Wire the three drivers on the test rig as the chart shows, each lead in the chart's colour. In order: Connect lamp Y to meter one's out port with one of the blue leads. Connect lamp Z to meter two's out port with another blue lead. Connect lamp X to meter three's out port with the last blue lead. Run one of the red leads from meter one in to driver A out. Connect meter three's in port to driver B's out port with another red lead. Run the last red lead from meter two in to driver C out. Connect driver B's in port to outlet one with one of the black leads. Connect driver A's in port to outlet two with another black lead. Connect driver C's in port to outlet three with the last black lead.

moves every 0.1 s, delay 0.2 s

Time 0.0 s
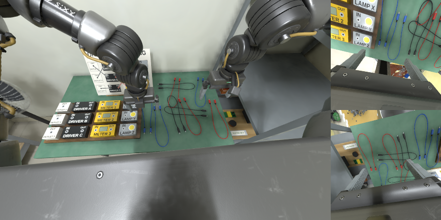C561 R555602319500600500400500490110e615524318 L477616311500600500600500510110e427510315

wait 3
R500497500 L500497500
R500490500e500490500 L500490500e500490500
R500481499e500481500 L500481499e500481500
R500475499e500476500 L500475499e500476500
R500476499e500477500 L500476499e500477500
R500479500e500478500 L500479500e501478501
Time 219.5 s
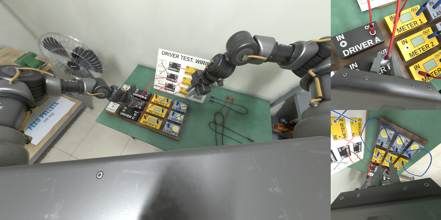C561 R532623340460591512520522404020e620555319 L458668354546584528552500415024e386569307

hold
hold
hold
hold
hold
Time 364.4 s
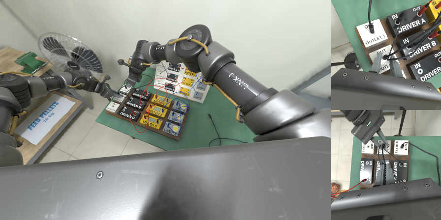C561 R443638366451587506511500599003e525553326 L417667370545585527554498416017e377569300

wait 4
L500501499
L500504499
L500506499
L500508499
L499510498
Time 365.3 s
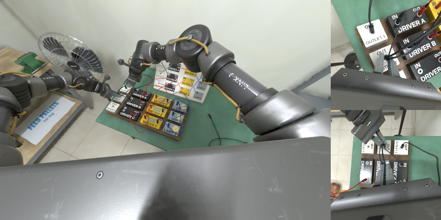C561 R443638366451587506511500599003e525553326 L416667370545585527553499415013e377569300

L499512498
L499513498
hold
L499509498
hold
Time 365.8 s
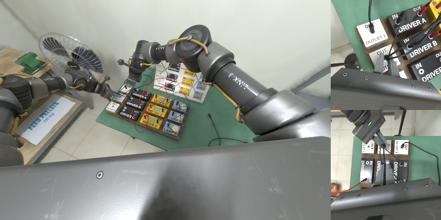C561 R442638367450587506511500599003e525553327 L416668370546584528554499416013e377571300

hold
hold
L500505498
L500501499
L500499499
hold
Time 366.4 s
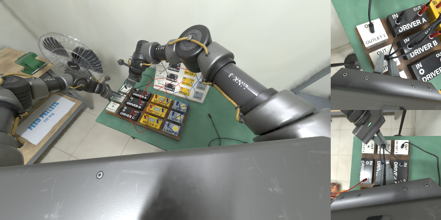C561 R442638366451587506511500599003e525553327 L416668370546584528553499415013e377571300

L501498499
hold
hold
hold
hold
L500497499
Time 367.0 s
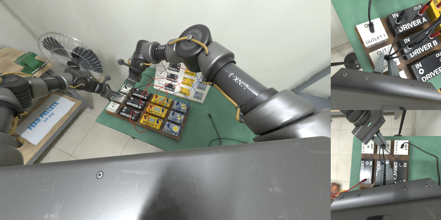C561 R443638366451587506511500599003e525553326 L417668370545585527553498416013e378570300

hold
hold
R501499498500500500517 L501497499500500500510
L501497499500500500507
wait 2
L500499499
hold
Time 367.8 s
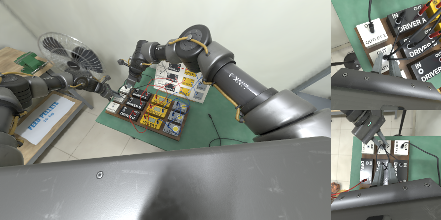C561 R443638366451587506511500599020e525553326 L417668370545585527553498415020e378569300

R501500500500500500509 L500500500500500500510
R503501499 L501501499
R507500498 L500498499500500500519
R513497496 L499493498
R518488494 L497483497500500500507
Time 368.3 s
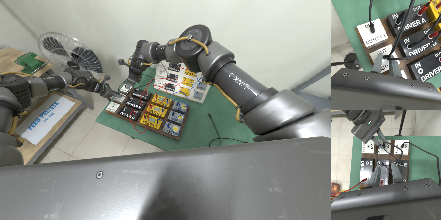C561 R443638366451587506511500599029e525552326 L416667370545585527553498415020e377569300

R523476493499501500500 L494473494e487477494
R529467490496505500500 L490462493500500501500
R535464485491511498500 L488455491501499502500
R542468480486516496500 L491448489501498502500
R549477474482520493500 L498444487500498503500
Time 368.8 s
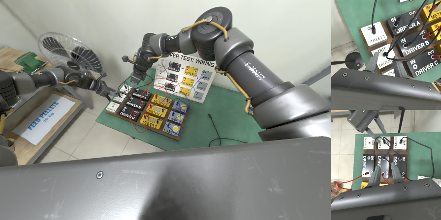C561 R451632364451587506513501599029e538543331 L414660368545585527554498416041e372561297

R555486471481522491500 L511446484
R558493469481523489500 L526453481499502501500e492471490
R560498469482524488495 L539464476499505499500e496476494
R559501470483525487500 L549473473499508498500e504482502
R559503470484526486491 L555480471499510498500
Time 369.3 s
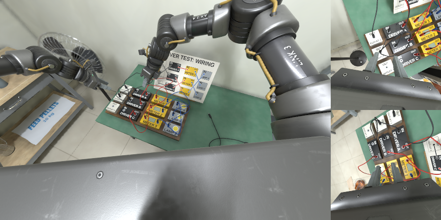C561 R477619352462592496548523584029e559532334 L415632361541587528555501417041e364545289

R559504469485526485500 L558483471499511498500
R560504469486527485500 L557485471500511498500
R560504470488528485500 L555485472501511498500
R560506470489529484500 L547487476502509498500e514494513
R560507470490530483500 L534491483501507498500e511493510
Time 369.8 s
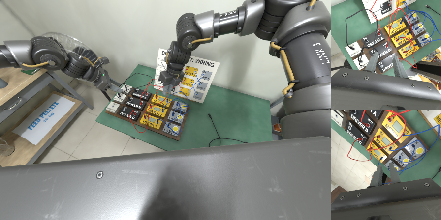C561 R506620337479597485584525548020e577531333 L441621347548585521541499409041e367539292

R558510470491530483500 L518495490e507497506
R557512471493531483500 L507498496500502499500
R556515472495532483500 L501499499
R556518472496533482500
R556521472498534482500
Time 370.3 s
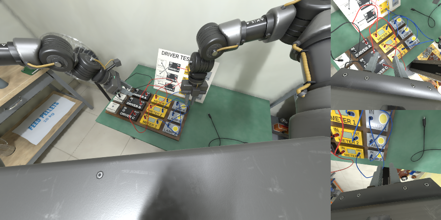C561 R532624324494597477600506501020e594533330 L456618340551584517532500405041e371537296

R555523473500534483500
R552524475502533484500e528515488
R551526476503534484500
R549528477506534483500
R547530479509534484500
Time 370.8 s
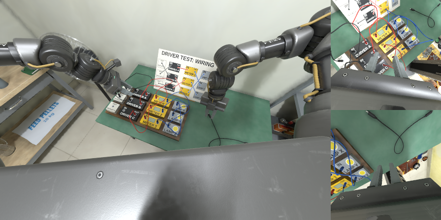C561 R562635309509596473578476442020e610540325 L456618340552584517531500405041e371537296

R544532481512532485500
R541535482515530487500
R535538483517527489500
R528540485519523492500e509533491
R519536488517518495500
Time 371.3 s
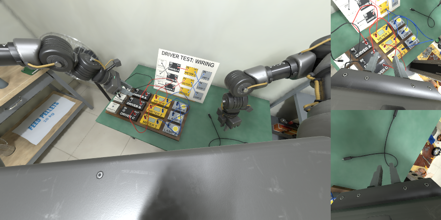C561 R586651299520596481525476406020e622553318 L456618340552584517531500405041e371537296

R512526491513512497500
R506514495507506498500
R502506498503502499500
hold
hold
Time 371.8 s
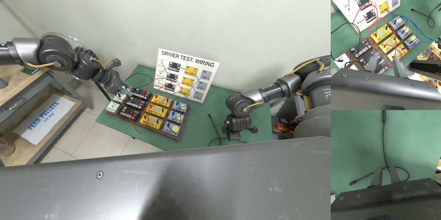C561 R595666293525597498496498400020e625566314 L456617340552584517531500405041e371537296

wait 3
R499500500 L500501500
hold
L500501500
hold
hold
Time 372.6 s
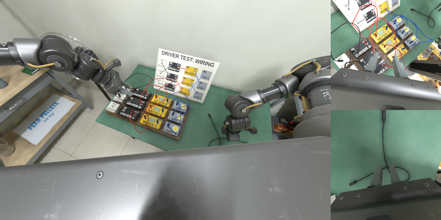C561 R595666293526597499496500400020e624566314 L456618340552584517531500405041e371537296

hold
R507508500
R514517501
R519527501501501501500e525515473
R520531501e525522467
R515528500e519522472
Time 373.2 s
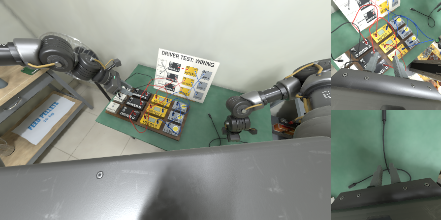C561 R597668293526597498496500400020e627568311 L456618340552584517531500405041e371537296

R507522500e507519483
R500514500
R498508500
hold
hold
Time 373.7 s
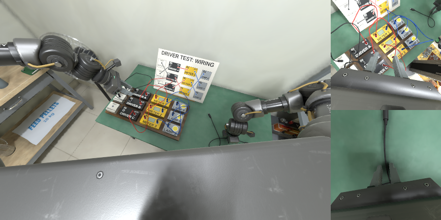C561 R603682294525597499495500400020e634577301 L456618340552584517531500405041e371537296

hold
R501500500500500500480
hold
hold
hold
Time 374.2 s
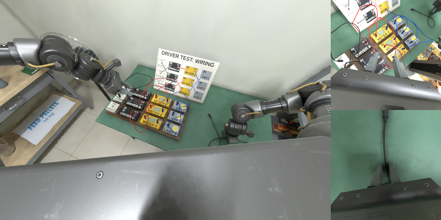C561 R602683294525597499495500400020e634577301 L456618340552584517531500405041e371537296

hold
hold
hold
hold
hold
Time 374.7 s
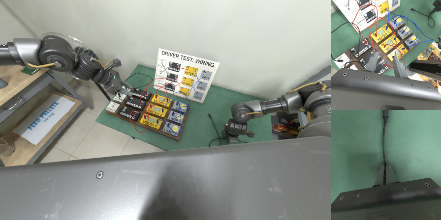C561 R603683294525597499495500400003e634577301 L456618340552584517531500405041e371537296

hold
hold
hold
hold
hold
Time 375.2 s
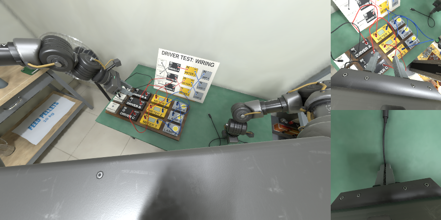C561 R603683294525597499495500400003e634577301 L456618340552584517531500405041e371537296

hold
hold
R500497499
R500494499
R499488501
R498484502499500502500
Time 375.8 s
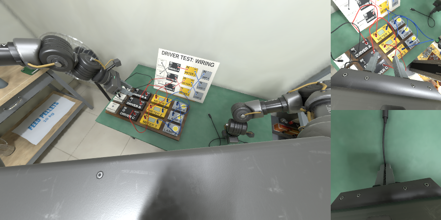C561 R603682294525597499495500400003e634577301 L456618340552584517531500405041e371537296

R495477505498501504500
R494473506497502506500
R491466509496502508500
R489461511495501510500
R486453514495500512500
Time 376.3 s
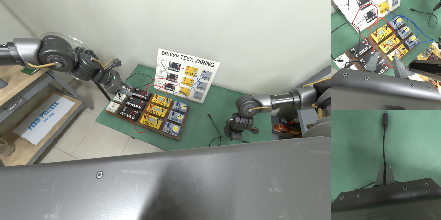C561 R601671296519598496493497400003e638571300 L456618340552584517531500405041e371537296

R484447517495500515500e516464483
R481442520494499517500
R478437523494498520500
R477435524495497521500
R477434526496496523500
